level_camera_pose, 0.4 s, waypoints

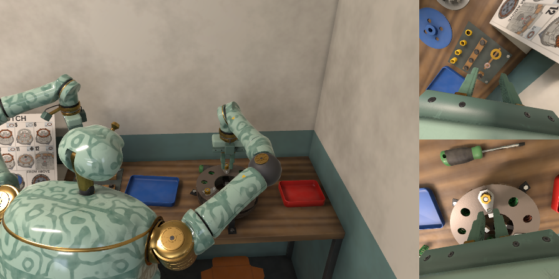R 78 861 1144, -1 100 0, 100 1 7, 18. L -460 791 1183, 0 100 1, -45 0 89, 44. Base. Camera 991, 1 55 84, 100 -2 0
R519715536499600500600501507018 L385698546500600501455500589044 B500500500

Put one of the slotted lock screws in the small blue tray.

R520717536500600500600500507018 L385698546500600501455499589044
